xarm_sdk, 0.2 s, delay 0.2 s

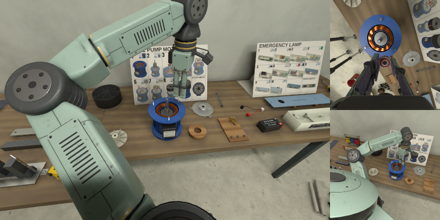R 662 55 223, 1 0 -100, 99 -14 1, 29. Base. Camera 237 18 514, 71 16 -68, 22 -98 0
arm.set_servo_cartesian([662.2, 54.6, 223.1, 179.6, 0.2, 82.0])
arm.set_gripper_position(209)
base.move(0.0, 0.0, 0.0)

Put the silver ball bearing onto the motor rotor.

arm.set_servo_cartesian([653.4, 104.9, 212.2, 179.8, 0.0, 82.1])
arm.set_gripper_position(143)
